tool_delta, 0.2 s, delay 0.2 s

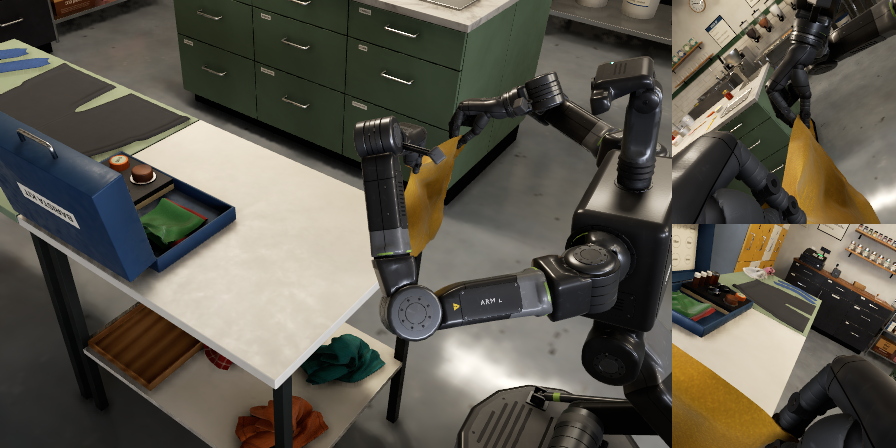R 302 788 1340, -38 92 -6, -81 -30 51, 0, tips 15 40 125, 23 49 125, 7 49 126, -10 43 56, -22 42 51. L 181 741 1152, 16 94 31, -43 34 -84, 0, tips 11 -55 119, 22 -43 123, 3 -67 126, -10 -43 56, -22 -42 51. Base. Camera 1044, 2 61 79, 100 -3 0

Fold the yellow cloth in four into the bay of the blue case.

R490502480505482492501t503526489i498489496m497487493r500500500l501499500 L500503522503500501500t507491496i499505498m501508497r500500500l500500500 B500500500
